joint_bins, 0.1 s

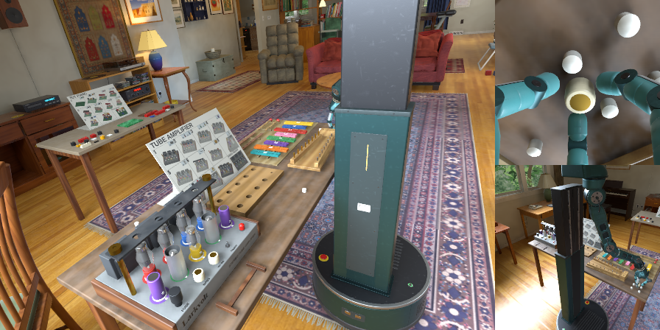R joints -46 12 51 -29 -29 -138, 371 265 20, 0 0 -100, -91 -42 0, 38, tips 0 -27 152, 24 14 153, -24 14 152. Torso joints 842. Base. Camera -1159 -187 627, 73 52 -45, 52 -84 -12

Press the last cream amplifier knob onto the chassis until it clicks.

128 128 128 128 128 128 66 128 128 128 128 128 128 128 128 128 128 128 128 128
